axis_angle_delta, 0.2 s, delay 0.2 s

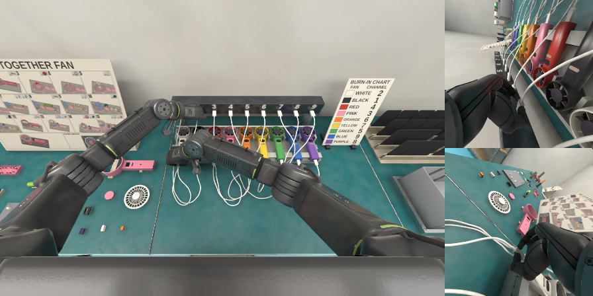R 462 174 72, 16 4 -99, 1 100 4, 2, tips 14 28 90, 15 49 92, 5 38 52, -9 36 47, -18 35 43. L 650 103 149, 64 -4 -76, 2 100 -4, 6, tips 14 -25 91, 15 -50 92, 6 -38 53, -8 -36 47, -19 -35 42. Base. Head 0 56. Camera 126 1 695, 56 0 -83, 0 -100 0

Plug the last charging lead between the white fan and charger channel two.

right position: 1.1 0.3 -2.6; rotation: 0.67 0.70 -0.25 1.7; gripper: 0.0; thumb: 0.1 1.1 -0.6; index: 0.2 -1.0 -0.7; middle: 0.0 0.0 0.1; ring: 0.0 0.0 0.0; little: 0.0 0.0 0.0
left position: 0.8 0.0 -0.5; rotation: -0.53 0.80 -0.27 0.4; gripper: 0.0; thumb: 0.1 -0.8 -0.4; index: 0.1 0.8 -0.4; middle: 0.0 0.0 0.0; ring: 0.0 0.1 0.1; little: 0.0 0.0 0.0
base: 0.0 0.0 0.0
